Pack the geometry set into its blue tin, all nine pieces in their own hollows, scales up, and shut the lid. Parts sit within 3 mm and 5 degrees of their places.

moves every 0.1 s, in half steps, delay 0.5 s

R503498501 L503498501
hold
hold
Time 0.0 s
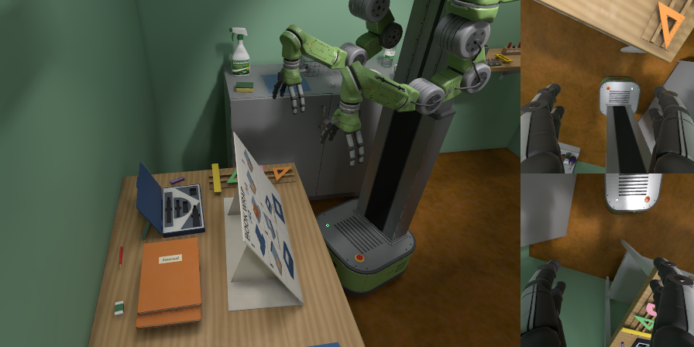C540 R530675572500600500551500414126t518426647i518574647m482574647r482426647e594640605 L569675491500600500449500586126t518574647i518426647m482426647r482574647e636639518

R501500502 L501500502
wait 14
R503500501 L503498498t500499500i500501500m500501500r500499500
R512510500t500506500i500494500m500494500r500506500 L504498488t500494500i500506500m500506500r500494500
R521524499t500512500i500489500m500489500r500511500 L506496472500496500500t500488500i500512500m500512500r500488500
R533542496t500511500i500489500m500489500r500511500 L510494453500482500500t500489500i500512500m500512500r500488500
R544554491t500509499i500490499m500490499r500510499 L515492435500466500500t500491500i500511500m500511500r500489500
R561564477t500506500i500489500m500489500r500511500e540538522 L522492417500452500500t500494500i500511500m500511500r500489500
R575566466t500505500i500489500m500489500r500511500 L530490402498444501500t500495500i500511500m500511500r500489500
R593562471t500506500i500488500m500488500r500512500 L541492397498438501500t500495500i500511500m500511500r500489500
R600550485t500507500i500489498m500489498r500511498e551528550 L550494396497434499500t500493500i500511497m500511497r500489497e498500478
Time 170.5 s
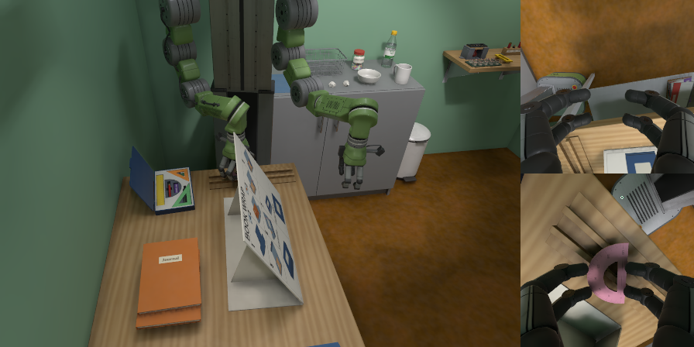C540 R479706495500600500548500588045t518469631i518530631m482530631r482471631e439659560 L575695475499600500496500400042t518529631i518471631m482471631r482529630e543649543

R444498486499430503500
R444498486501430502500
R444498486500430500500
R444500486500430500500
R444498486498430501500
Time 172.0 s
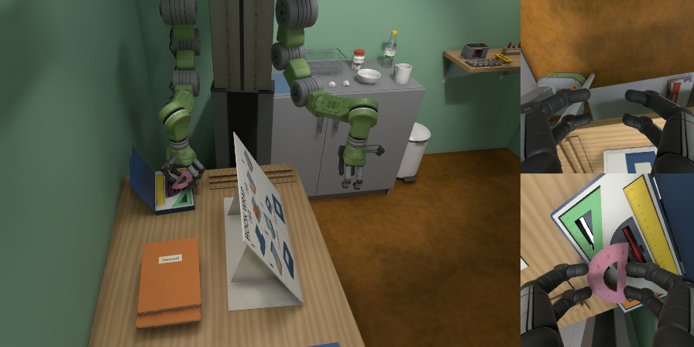C540 R435705483500600500401500516045t518469631i518530631m482530631r482471631e432650559 L575695475499600500496500400042t518529631i518471631m482471631r482529630e543649543

R483502496500480500500
R471506492500464500500
R475510495500464500500
R484512498500472500500
R494512502500484500500
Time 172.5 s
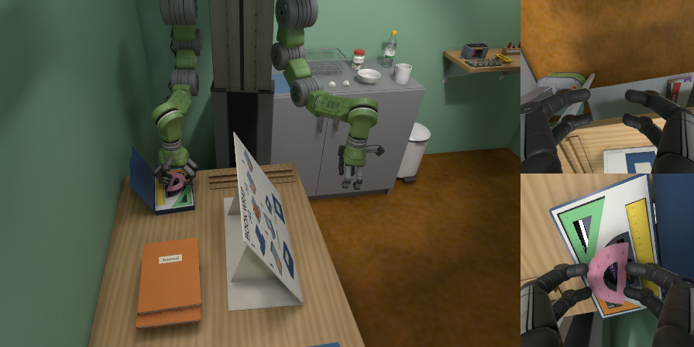C540 R433705482500600500400500504045t518469631i518530631m482530631r482471631e432650559 L575695475499600500496500400042t518529631i518471631m482471631r482529630e543649543

R498510501498492501500
R499506503
R499502503
R498500501500500500500
hold
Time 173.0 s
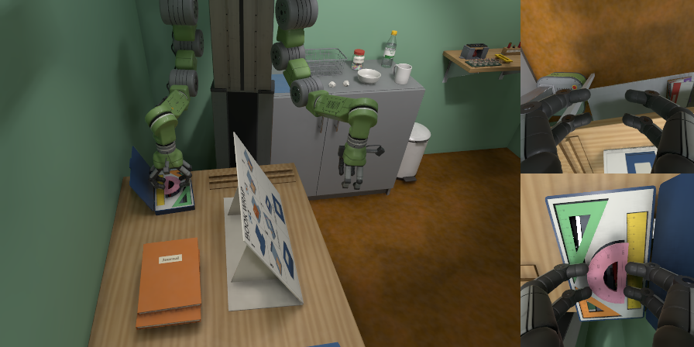C540 R428708480500600500402500479045t518469631i518530631m482530631r482471631e431649557 L575695475499600500496500400042t518529631i518471631m482471631r482529630e543649543

hold
R502502503
R503502505500498500500
R500504504
hold
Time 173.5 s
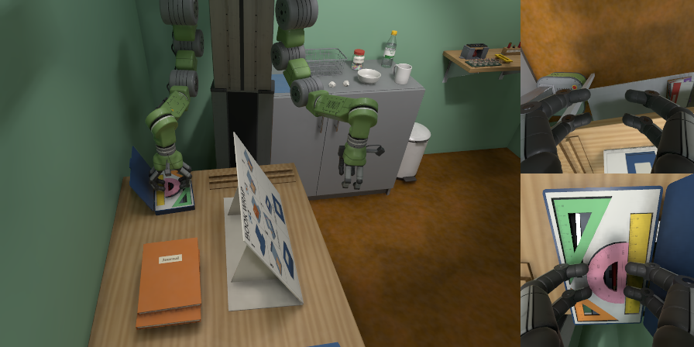C540 R428709480500600500403500477045t518469631i518530631m482530631r482471631e431650558 L575695475499600500496500400042t518529631i518471631m482471631r482529630e543649543

R499502503
hold
hold
hold
Rt500501500i500499500
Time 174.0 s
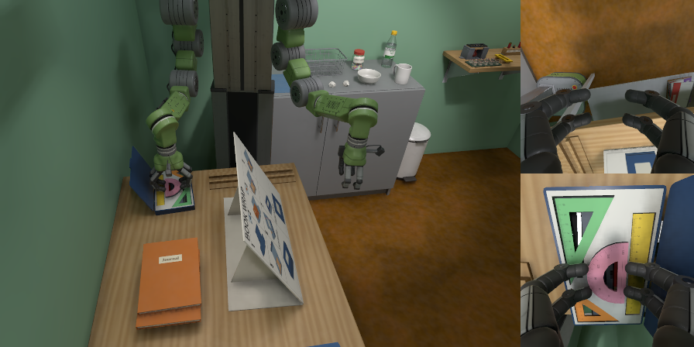C540 R428710481500600500403500476045t518469631i518530631m482530631r482471631e431650558 L575695475499600500496500400042t518529631i518471631m482471631r482529630e543649543

Rt500499500i500499500m500499500r500501500
Ri500501500m500501500r500499500
Rt500498500i500502500m500502500r500498500
Rt500497501i500503502m500503501r500497500
Rm500503501r500497501
Rt500499501i500502501
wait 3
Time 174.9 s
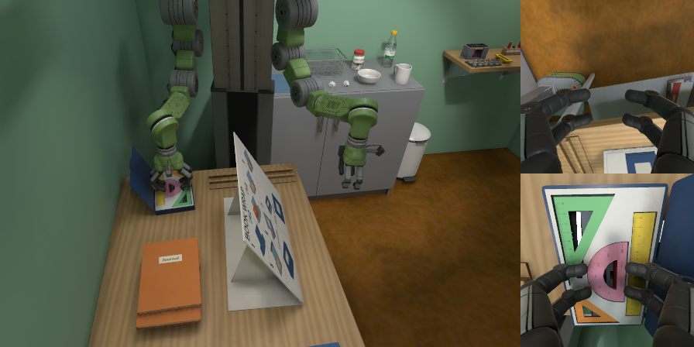C540 R428710481500600500403500476047t518468631i518531631m482531631r482469631e431650558 L575695475499600500496500400042t518529631i518471631m482471631r482529630e543649543

R498486501499500503500
R498472501497500509500t500504498i500497498m500497498r500502498
R494456502495500518500t500506498i500495498m500495498r500505498
R485444503495500522500t500505499
R474430500493500530500t500502499i500496498m500496498r500504498
R463420498492500536500t500501500i500498500m500499500r500501500
R451416494490502540500
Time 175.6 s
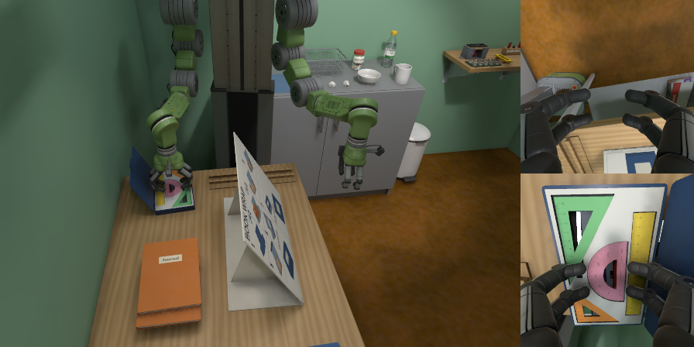C540 R428708481498600499403498476051t518466632i518534633m482533632r482467632e432649559 L575695475499600500496500400042t518529631i518471631m482471631r482529630e543649543

R440418491491502541500m500500501
R432430487491500541500
R429448482492500536500e501500490
R435482480495500522500
R442512480
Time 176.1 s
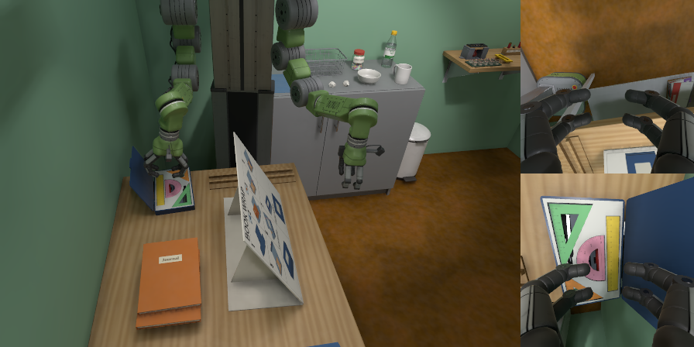C540 R421691480473596493407472477040t518472630i518528630m482528630r482472630e433644560 L575695475499600500496500400042t518529631i518471631m482471631r482529630e543649543

R461528487
R480528494
R493516500
hold
hold
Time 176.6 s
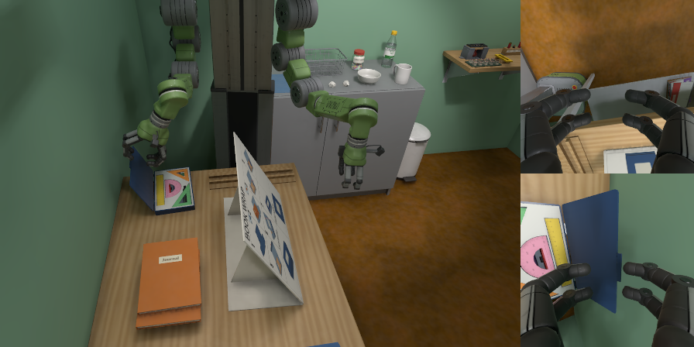C540 R403679475447584487418446480040t518472630i518528631m482528631r482472630e432643558 L575695475499600500496500400042t518529631i518471631m482471631r482529630e543649543

hold
hold
R502508503
R505516504
R508520505
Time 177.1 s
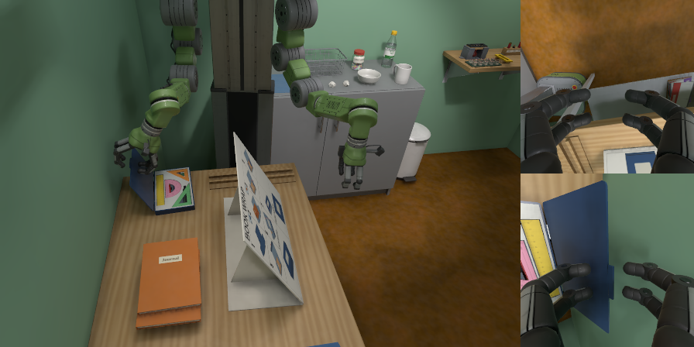C540 R399683474447584487419446480040t518472630i518528631m482528631r482472630e432645558 L575695475499600500496500400042t518529631i518471631m482471631r482529630e543649543

R509522503
R509520503
R508516505t500502500i500497500m500497500r500502500
R508504505t500505500i500495500m500495500r500505500
R510492505i500495500m500495500r500507500
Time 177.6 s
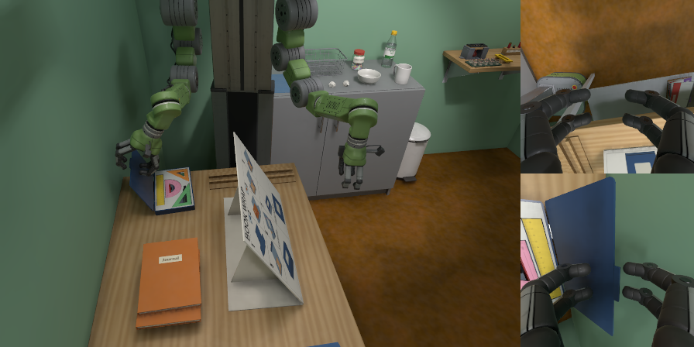C540 R400686474447584487419446480040t518472630i518528631m482528631r482472630e432646558 L575695475499600500496500400042t518529631i518471631m482471631r482529630e543649543

R523480509i500495500m500495500r500505500
R535476511t500504500i500495500m500495500r500506500
R548480512498502501500t500508500i500495500m500495500
R555484515498502504500t500508500i500495500m500495500r500505500
R560494519499500506500t500502500i500495500m500495500r500505500
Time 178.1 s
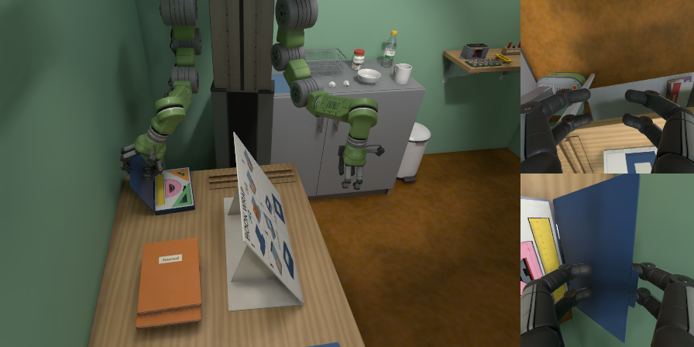C540 R403689475447584487419446480032t518476631i518524631m482524631r482476630e432647559 L575695475499600500496500400042t518529631i518471631m482471631r482529630e543649543

R561502518t500501500i500496500m500496500
R559512517499500503500t500498499i500498499m500498499r500502499
R557520515500500504500t500504498i500492496m500492496r500507497
R553530516500500504500t500499500i500499500m500499500r500500501
R550536515499500503500t500503499i500494498m500495498r500505498
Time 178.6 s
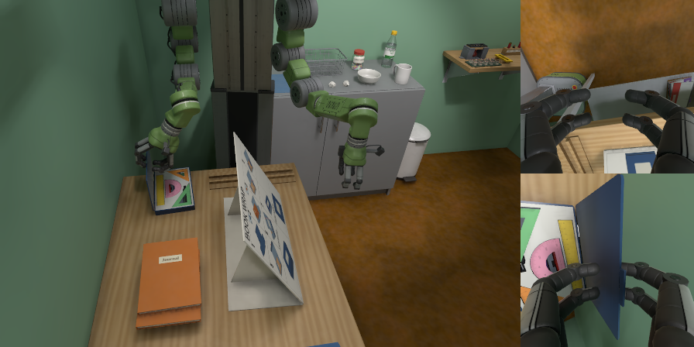C540 R415684478445582486420443481017t518485631i518517631m482517631r482483630e434645561 L575695475499600500496500400042t518529631i518471631m482471631r482529630e543649543

R544540512t500500501i500503502m500503502r500497502
R538542511501500497500r500498501
R531546511
R524548508
R519542507
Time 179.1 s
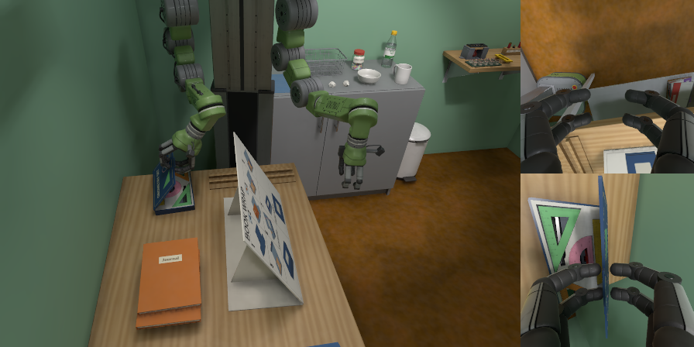C540 R430690481442580486422440481011t518485630i518512629m482512629r482487630e437646561 L575695475499600500496500400042t518529631i518471631m482471631r482529630e543649543

R513536506t500498500i500503500m500503500r500497500
R513528506500500493500t500495500i500506500m500506500r500494500
R516520506502500489500t500498500i500502500m500502500r500498500
R519514507504500481500t500496500i500504500m500504500r500496500
R519512507506500472500i500503500m500503500
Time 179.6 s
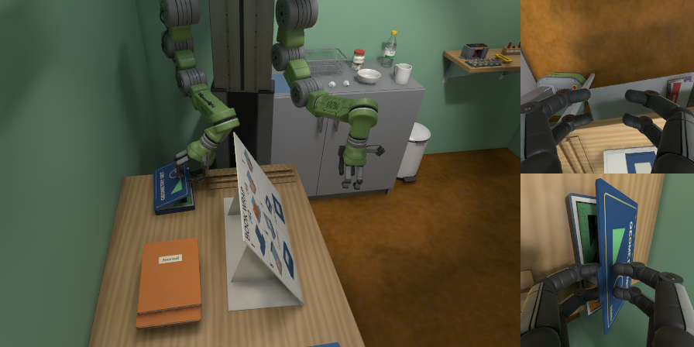C540 R439702483442580486422440481013t518485630i518514631m482514630r482486631e439650560 L575695475499600500496500400042t518529631i518471631m482471631r482529630e543649543

R513510506509500466500
R508506505509500463500
R504502502508500461500
R501500502508500461500
R499498503509500463500
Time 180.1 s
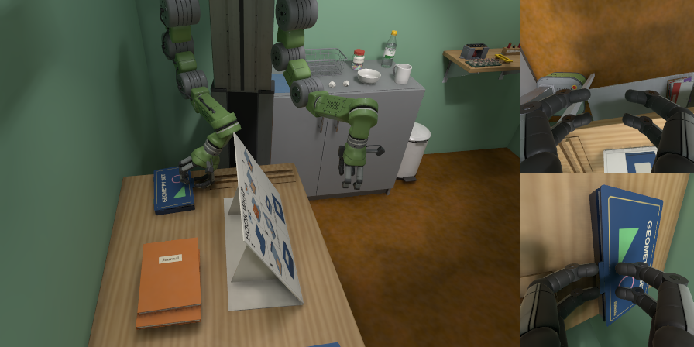C540 R444708485453588489415452480023t518480630i518519631m482519630r482480631e438652560 L575695475499600500496500400042t518529631i518471631m482471631r482529630e543649543

R499498503509500466500
R499502503506500472500
R501506502503500482500
R499510503502500492500
R500514504m500500501
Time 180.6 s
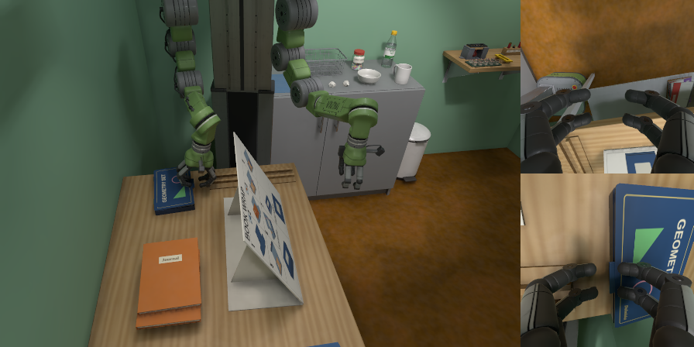C540 R446709485485599497404485477026t518479630i518521630m482521630r482479631e435652561 L575695475499600500496500400042t518529631i518471631m482471631r482529630e543649543

R500516504i500500501
R500516504
R500516504
Rm500501503
Ri500501503
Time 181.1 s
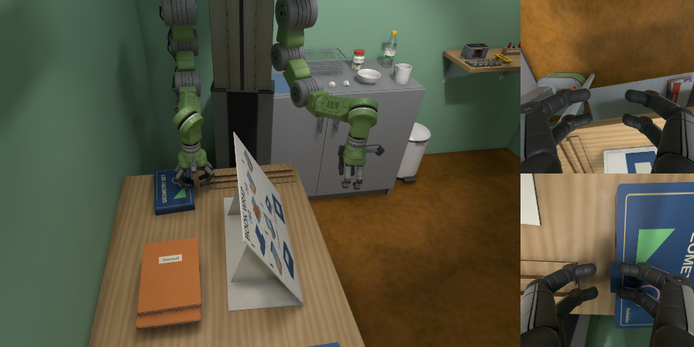C540 R447710485500600500403500476026t518479630i518521630m482521630r482479631e434653561 L575695475499600500496500400042t518529631i518471631m482471631r482529630e543649543

Rm500501504
R500512504i500501504
R500496504502506499500i500502504
R500476504502514499500t500497500i500505504m500505504r500497500
R503450508502522499500t500491500i500512502m500512503r500491500
R503428515500526500500t500487503i500514503m500514503r500486504
R507420533500530500500t500489504r500488505
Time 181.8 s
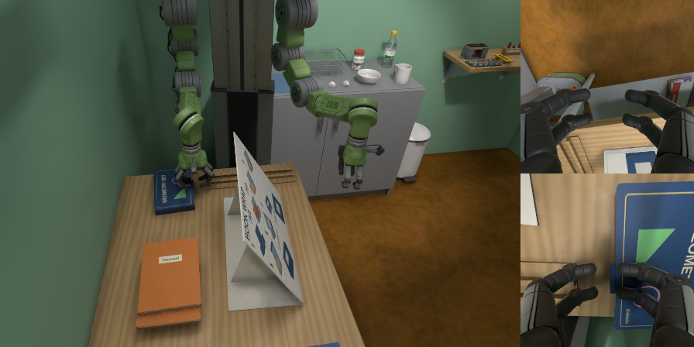C540 R447711485499600499403499477025t518479630i518520629m482520629r482479631e434653561 L575694475499600500496500400042t518529631i518471631m482471631r482529630e543649543

R511420547500534500500i500505502
R514430551500532500500
R513442546502526499500r500499500
R510456538503520501500
R508470528503516501500t500500501
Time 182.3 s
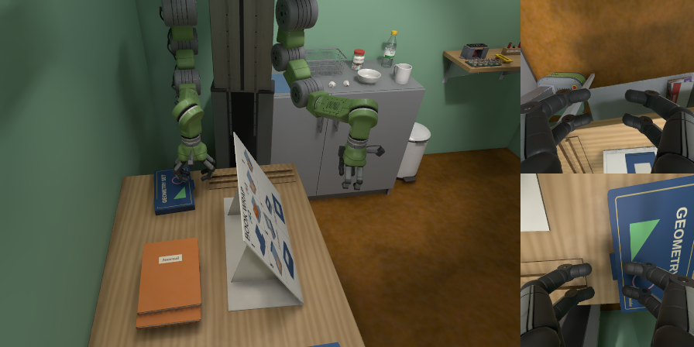C540 R447699487500600500400500493048t518469632i518532634m482532634r482469633e434649563 L575695475499600500496500400042t518529631i518471631m482471631r482529630e543649543

R504484517
hold
hold
R499500503500502500500
hold
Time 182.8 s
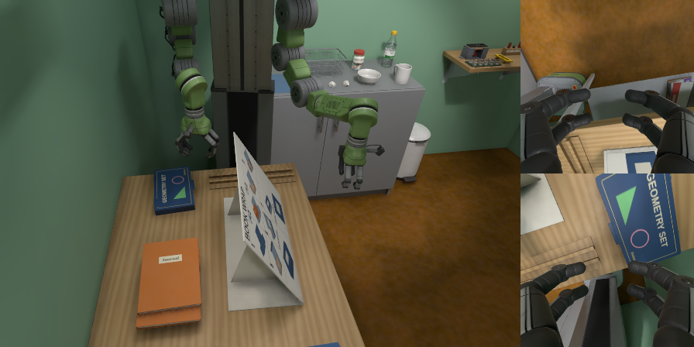C540 R451684498500600500401500517055t518465635i518535636m482536635r482464635e432643571 L575694475499600500497500400042t518529631i518471631m482471631r482529630e543649543

hold
hold
hold
hold
hold
